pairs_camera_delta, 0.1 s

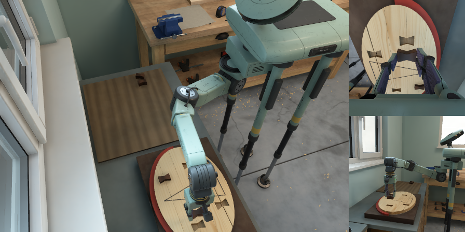R 79 331 985, 0 64 76, -95 24 -20, 45. Base. Camera 1097, 1 -65 -76

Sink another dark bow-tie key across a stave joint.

position x=+7 y=+24 z=-4 rotation rx=-0.8 ry=-1.0 rz=-0.5 grip=-10 | base forward=+0 left=+0 turn_left=+0.0
